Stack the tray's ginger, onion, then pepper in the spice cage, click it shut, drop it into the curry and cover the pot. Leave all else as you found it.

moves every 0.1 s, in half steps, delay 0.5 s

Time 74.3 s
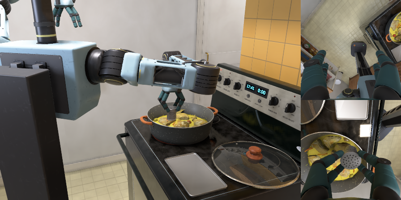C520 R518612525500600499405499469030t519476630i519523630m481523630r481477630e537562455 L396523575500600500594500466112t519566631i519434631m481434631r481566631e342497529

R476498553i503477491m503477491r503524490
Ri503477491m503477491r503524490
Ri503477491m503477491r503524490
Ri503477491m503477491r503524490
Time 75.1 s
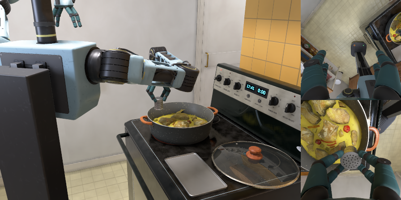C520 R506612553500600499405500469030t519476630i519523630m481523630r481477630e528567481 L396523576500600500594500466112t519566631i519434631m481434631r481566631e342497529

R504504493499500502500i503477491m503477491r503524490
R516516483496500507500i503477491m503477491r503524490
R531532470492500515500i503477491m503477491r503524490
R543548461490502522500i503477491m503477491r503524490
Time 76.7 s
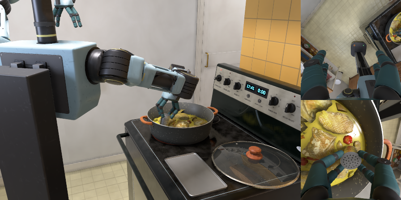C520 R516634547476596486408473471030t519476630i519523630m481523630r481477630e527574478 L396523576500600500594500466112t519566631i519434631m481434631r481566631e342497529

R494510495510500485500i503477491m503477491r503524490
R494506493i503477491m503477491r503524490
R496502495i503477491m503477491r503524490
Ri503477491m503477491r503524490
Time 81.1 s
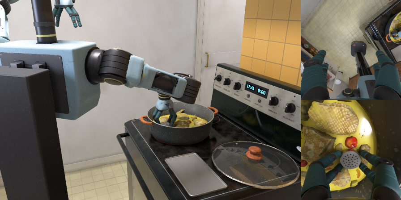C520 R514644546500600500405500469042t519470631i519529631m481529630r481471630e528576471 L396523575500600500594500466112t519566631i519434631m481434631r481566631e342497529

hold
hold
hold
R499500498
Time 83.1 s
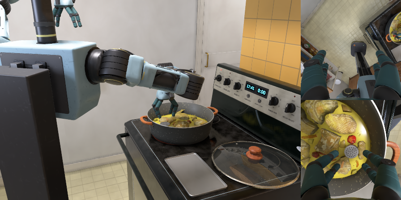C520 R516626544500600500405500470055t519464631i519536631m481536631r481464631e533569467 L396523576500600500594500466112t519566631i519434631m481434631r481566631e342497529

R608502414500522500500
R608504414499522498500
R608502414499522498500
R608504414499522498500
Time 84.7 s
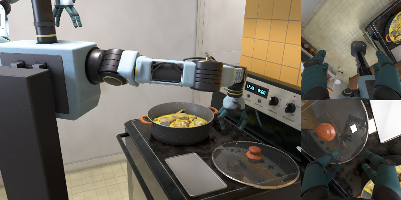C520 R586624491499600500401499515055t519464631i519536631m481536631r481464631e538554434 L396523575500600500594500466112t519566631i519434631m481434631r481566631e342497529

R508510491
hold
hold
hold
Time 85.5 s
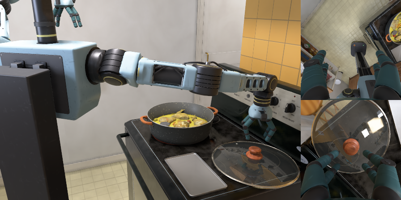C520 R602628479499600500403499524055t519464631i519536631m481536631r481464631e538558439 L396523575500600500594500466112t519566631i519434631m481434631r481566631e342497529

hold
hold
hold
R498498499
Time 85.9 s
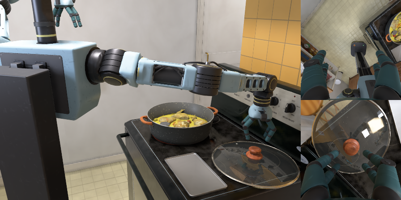C520 R602628479500600500403500524055t519464631i519536631m481536631r481464631e538558439 L396523575500600500594500466112t519566631i519434631m481434631r481566631e342497529

hold
hold
R494518495
R493540492
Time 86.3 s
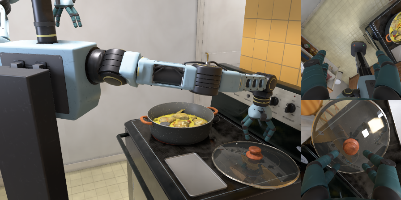C520 R602628479500600500403500524055t519464631i519536631m481536631r481464631e538558439 L396523575500600500594500466112t519566631i519434631m481434631r481566631e342497529

R491560490
R493570492
R494564493
R494552495
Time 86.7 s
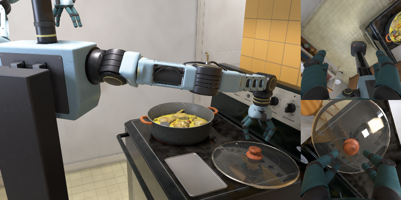C520 R602628479500600500403500524055t519464631i519536631m481536631r481464631e538558439 L396523575500600500594500466112t519566631i519434631m481434631r481566631e342497529

R495530497
hold
hold
hold
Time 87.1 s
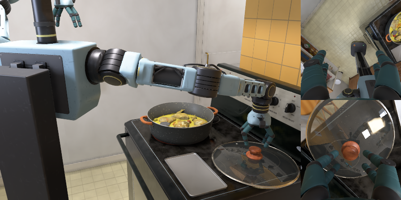C520 R601637478499600500403499524055t519464631i519536631m481536631r481464631e538562441 L396523575500600500594500466112t519566631i519434631m481434631r481566631e342497529

hold
hold
Rt500512500i500488500m500488500r500512500
hold
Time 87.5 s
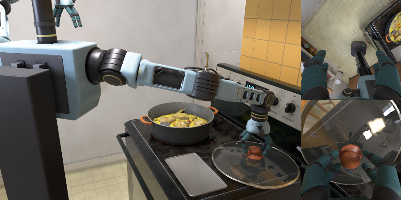C520 R601643478499600500403499524055t519464631i519536631m481536631r481464631e537564442 L396523575500600500594500466112t519566631i519434631m481434631r481566631e342497529

Rt500512500i500488500m500488500r500512500
Rt500512500i500487500m500487500r500513500
R496498499t500499500i500488500m500488500r500512500
Rt500508497i500487495m500489496r500512496
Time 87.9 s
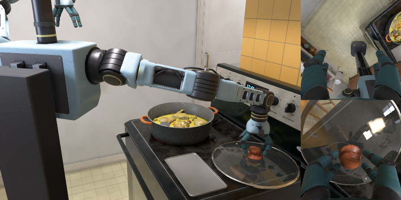C520 R601643478500600500403500524055t519464631i519535631m481535631r481464631e537564442 L396523575500600500594500466112t519566631i519434631m481434631r481566631e342497529

Rt500516493i500476489m500479490r500521490
Rt499522491i500470484m500474486r500529485
hold
Rr500526487
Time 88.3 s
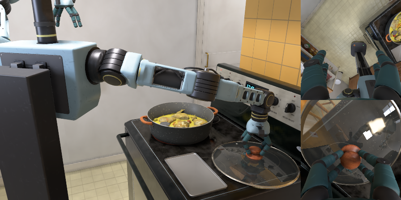C520 R601643477500600500403500524030t519477632i519523633m481521632r481479632e537564442 L396523575500600500594500466112t519566631i519434631m481434631r481566631e342497529

hold
hold
hold
hold
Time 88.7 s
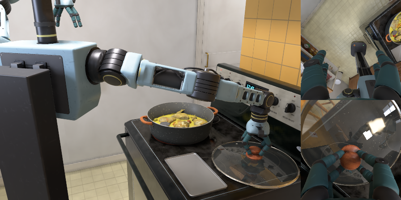C520 R601644478499600500403499524025t519479630i519520631m481518630r481481630e537564442 L396523575500600500594500466112t519566631i519434631m481434631r481566631e342497529

R495488497
hold
Rt500520492i500470484m500474487r500528486
Rt500523490i500466481m500470483r500531482
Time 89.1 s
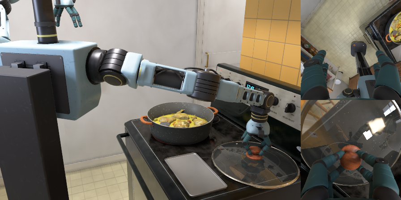C520 R601644478499600500403499524025t519479630i519520631m481518630r481481630e537564442 L396523575500600500594500466112t519566631i519434631m481434631r481566631e342497529

Rt500525488i500463477m500467480r500535479
Rt499526488i500461476m500466479r500536478
Rm500466479
R495490497
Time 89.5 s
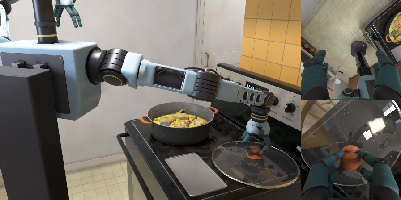C520 R601643478499600500403499524025t519479630i519520631m481518630r481481630e537563442 L396523575500600500594500466112t519566631i519434631m481434631r481566631e342497529

R496486499
R495480497
R495472497
R493460498
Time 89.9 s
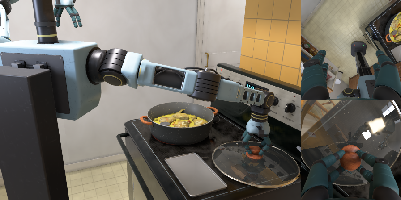C520 R601643478499600500403499524023t520480629i519519631m481517630r481482630e537563442 L396523575500600500594500466112t519566631i519434631m481434631r481566631e342497529

R490434503
R486412508
R483388513
R476376517
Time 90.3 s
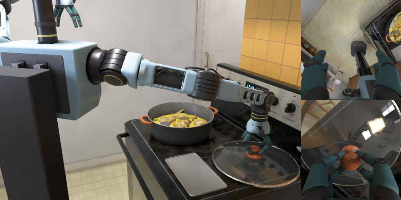C520 R601642478500600500403500524023t520480629i519519631m481517630r481482630e537563441 L396523575500600500594500466112t519566631i519434631m481434631r481566631e342497529

R467372528
R454382543
R435414563500494500500
R420448582500488500500
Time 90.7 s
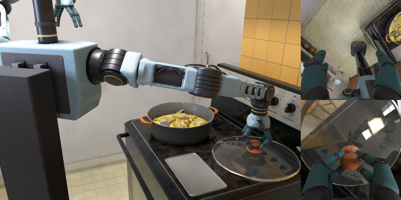C520 R600633478500600500403500524023t520480629i519519631m481517630r481482630e538557437 L396523575500600500594500466112t519566631i519434631m481434631r481566631e342497529

R407476596500484500500
R402488601501482502500
R400494602501482502500
R402494599501480502500e505520546
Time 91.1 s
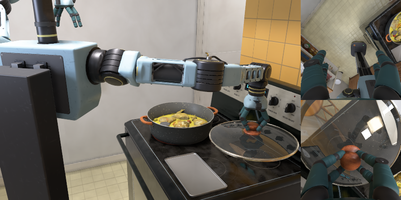C520 R596614484500600500403500524023t520480629i519519631m481517630r481482630e538551433 L396523575500600500594500466112t519566631i519434631m481434631r481566631e342497529

R402494599502480499500
R401492597502480499500
R402492599502480499500
R402494599501482502500
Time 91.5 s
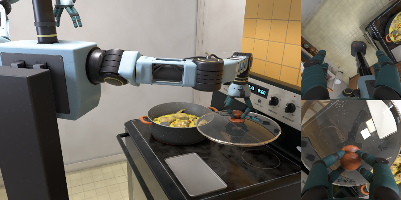C520 R580611501500600499401500514023t520480629i519519631m481517630r481482630e538553436 L396523576500600500594500466112t519566631i519434631m481434631r481566631e342497529

R402494599501482502500t499524489i501461475
R402494599501482502500
R402492599502480499500
R403492597502480499500
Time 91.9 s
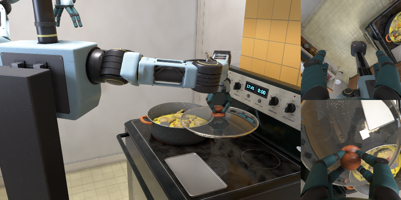C520 R567611515501600500400501504023t520480629i519519631m481517630r481483630e539557445 L396523575500600500594500466112t519566631i519434631m481434631r481566631e342497529

R409492589502484499500
R421494579502486499500
R435492563
R451494546
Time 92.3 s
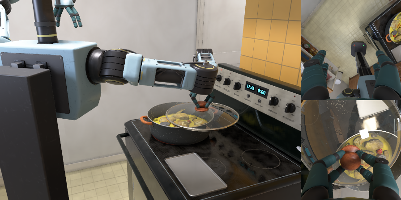C520 R551612532500600499400499494023t520480629i519519630m481517630r481482630e537562458 L396523576500600500594500466112t519566631i519434631m481434631r481566631e342497529

R468492526
hold
hold
hold
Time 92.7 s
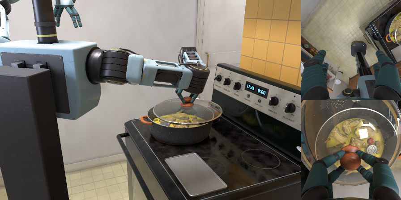C520 R537612548500600500401500484023t520480629i519519630m481517630r481482630e533564471 L396523576500600500594500466112t519566631i519434631m481434631r481566631e342497528

hold
hold
hold
hold
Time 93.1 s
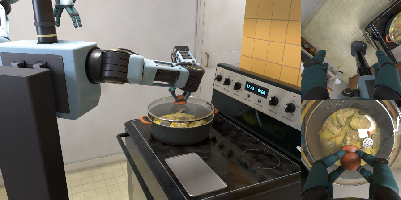C520 R533612552500600500401500484023t520480629i519519630m481517630r481482630e531565475 L396523576500600500594500466112t519566631i519434631m481434631r481566631e342497528

R497496497
R497498497
hold
hold
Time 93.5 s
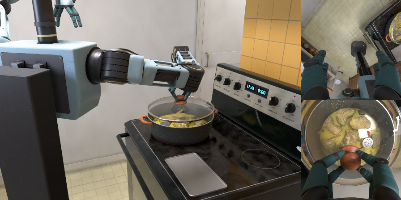C520 R533612552500600500401500484023t520480629i519519630m481517630r481482630e531565475 L396523576500600500594500466112t519566631i519434631m481434631r481566631e342497528

hold
hold
R497500497501500498500
R497508497503500497500
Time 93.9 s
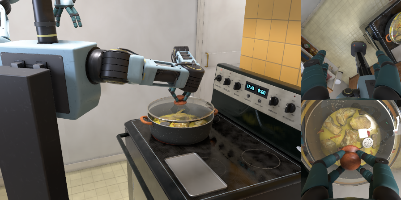C520 R533612551500600500401500484023t520480629i519519630m481517630r481482630e531565475 L396523576500600500594500466112t519566631i519434631m481434631r481566631e342497528

R497514497505500496500
R497514497505500496500
R497514497
R497512497
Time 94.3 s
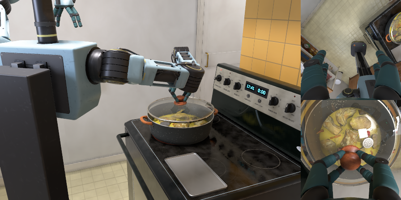C520 R533613552500600500401500484023t520480629i519519630m481517630r481482630e531565474 L396523576500600500594500466112t519566631i519434631m481434631r481566631e342497528

R494506495
R491500492
R491496490t499524490i501461474m501466479r501535478
R493494490i501462475m501466479r501535478
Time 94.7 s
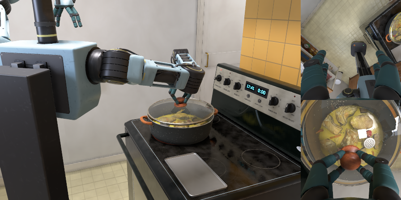C520 R533616552502600503401502484023t520480629i519519630m481517630r481482630e531566473 L396523576500600500594500466112t519566631i519434631m481434631r481566631e342497528

R494498493498500501500i501462475m501466479r501535478
R496502495496500501500i501462475m501467480r501535478
R497504497494500502500i501462476m501467480r501535478
R497504497495500504500i501463476m501467480r501536478
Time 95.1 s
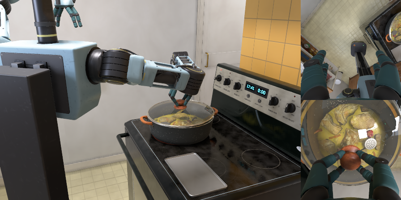C520 R533618551502600503401502484022t520480629i519519630m481517630r481482630e532567472 L396523576500600500594500466112t519566631i519434631m481434631r481566631e342497528

R497502497i501463476m501467480r501536478
R497500497i501463476m501467480r501536478
Ri501463476m501467480r501536478
Ri501463476m501467480r501536478
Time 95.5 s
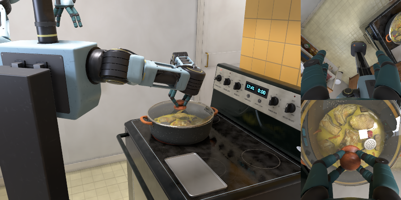C520 R533619551501600502401501484022t520480629i519518630m481516629r481482630e531567473 L396523576500600500594500466112t519566631i519434631m481434631r481566631e342497528

Ri501463476m501467480r501536478
Ri501463476m501467480r501536478
Ri501463476m501467480r501536478
Ri501463476m502467480r501536478
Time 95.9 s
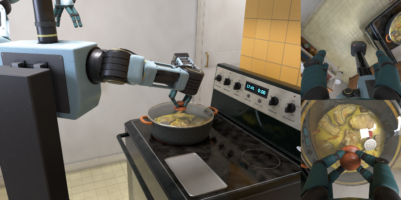C520 R533620551500600500401500484022t520480629i519518630m481516629r481482630e531568474 L396523576500600500594500466112t519566631i519434631m481434631r481566631e342497528

R494500495t499512496i501479490m501482492r501520491
R494498495t500500499i500501500m500499500r500500499
Rt500498500i500502500m500502500r500498500
Rt500497500i500504500m500504500r500497500
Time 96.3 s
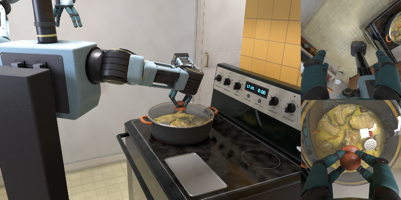C520 R533620551500600500401500484022t520480629i519518630m481516629r481482630e531568474 L396523576500600500594500466112t519566631i519434631m481434631r481566631e342497528

Rt500490501i500512501m500513501r500489501
R497498497t499485501i500517500m500519500r500484500
Rt499486501i500514501m500517501r500482500
Rt499495500i500507500m500509500r500492500
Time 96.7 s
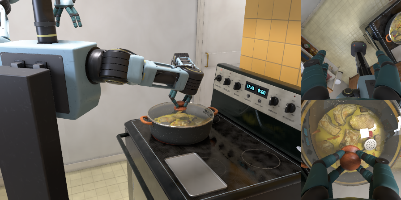C520 R533620551500600500401500484027t520477629i519520630m481518630r481479630e531568474 L396523575500600500594500466112t519566631i519434631m481434631r481566631e342497528

Rr500498500
Rt500502500
hold
R499498498
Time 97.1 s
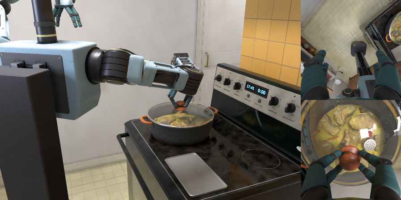C520 R533620551500600500401500484054t519464631i519534631m481534630r481466631e530568474 L396523575500600500594500466112t519566631i519434631m481434631r481566631e342497529

hold
hold
hold
R499476498
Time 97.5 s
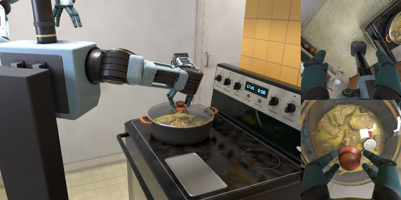C520 R533620551500600500401500484056t519464631i519536631m481536630r481463631e530568474 L396523576500600500594500466112t519566631i519434631m481434631r481566631e342497529

R496450495
R489420482
R477408463
R466414441
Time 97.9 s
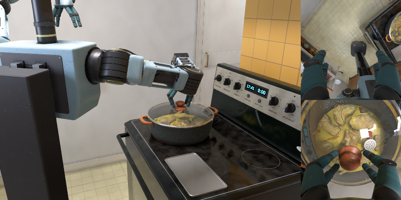C520 R533620551500600500401500484056t519464631i519536631m481537630r481463631e530568474 L396523575500600500594500466112t519566631i519434631m481434631r481566631e342497529

R456430427
R458448427
R463462438
R476476459
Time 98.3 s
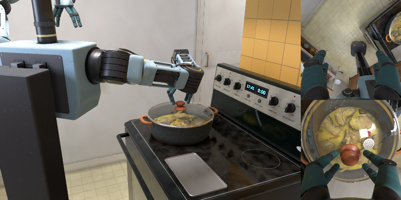C520 R532610550500600501401500484056t519464631i519536631m481537630r481463631e532564473 L396523576500600500594500466112t519566631i519434631m481434631r481566631e342497529

hold
hold
hold
hold
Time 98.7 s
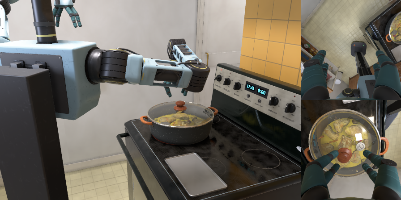C520 R526601540500600501401501484056t519464631i519536631m481537630r481463631e536562464 L396523575500600500594500466112t519566631i519434631m481434631r481566631e342497529

hold
hold
hold
R499498496
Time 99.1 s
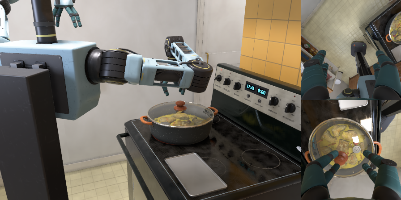C520 R524599536500600500401500484056t519464631i519536631m481537630r481463631e536561462 L396523576500600500594500466112t519566631i519434631m481434631r481566631e342497529

hold
hold
hold
hold
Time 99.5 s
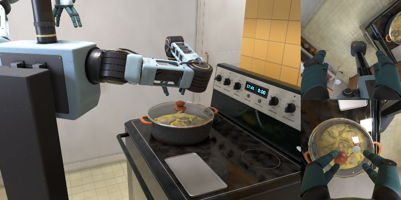C520 R524599536500600500401500484056t519464631i519536631m481537630r481463631e536561462 L396523575500600500594500466112t519566631i519434631m481434631r481566631e342497529

hold
R498498499
hold
hold
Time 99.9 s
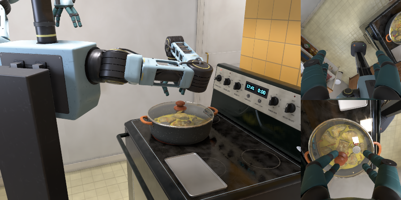C520 R524599536500600500401500484056t519464631i519536631m481537630r481463631e536561462 L396523575500600500594500466112t519566631i519434631m481434631r481566631e342497529

hold
hold
hold
hold
